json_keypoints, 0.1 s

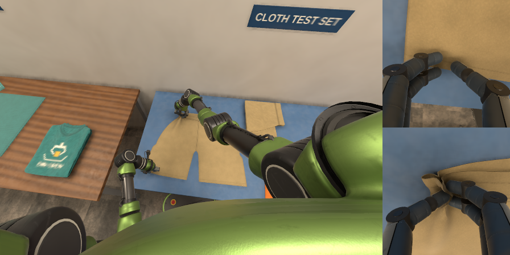R 670 -101 816, 0 0 -100, -37 -93 0, 0, tips 0 -4 140, 12 8 144, -12 8 144. L 331 165 827, 0 0 -100, -33 -95 0, 11, tips 0 15 145, 12 -13 146, -12 -13 146. Base. Head -15 62. Camera 95 -16 1715, 45 -12 -88, -26 -97 0
{"right": {"points": [669.4, -100.7, 936.3, 673.2, -91.3, 816.3, 665.8, -109.9, 816.3], "thumb": [0.0, -3.9, 139.5], "index": [11.5, 8.1, 144.0], "middle": [-11.5, 8.1, 144.2]}, "left": {"points": [331.2, 165.2, 946.8, 326.2, 150.9, 826.7, 336.3, 180.0, 826.8], "thumb": [0.0, 14.6, 145.2], "index": [11.5, -13.2, 146.2], "middle": [-11.5, -13.3, 146.2]}, "base": [0.0, 0.0, 0.000], "head": [-0.262, 1.081]}

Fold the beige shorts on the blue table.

{"right": {"points": [668.4, -101.0, 933.3, 672.0, -91.5, 813.3, 664.6, -110.1, 813.2], "thumb": [0.0, 12.9, 130.3], "index": [11.5, -10.0, 134.8], "middle": [-11.5, -9.9, 135.2]}, "left": {"points": [332.6, 165.3, 950.3, 325.4, 144.9, 830.2, 339.7, 186.1, 830.3], "thumb": [0.0, 21.0, 145.6], "index": [11.5, -19.7, 146.7], "middle": [-11.5, -19.9, 146.8]}, "base": [-0.2, 0.0, 0.000]}
